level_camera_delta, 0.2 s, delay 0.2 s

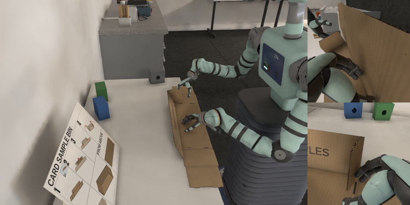R 171 726 1225, 3 79 -61, -96 19 20, 42, tips 13 12 104, 18 67 105, 4 67 105. L 158 766 984, -71 70 -1, 6 5 -100, 42, tips 12 -12 104, 17 -66 105, 3 -67 105. Base. Camera 1511, 0 53 85, 100 1 0

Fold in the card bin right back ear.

R486507462502504498499t500500500i500497500m500500500 L498510497497500499498t500500500i504504500 B500500500
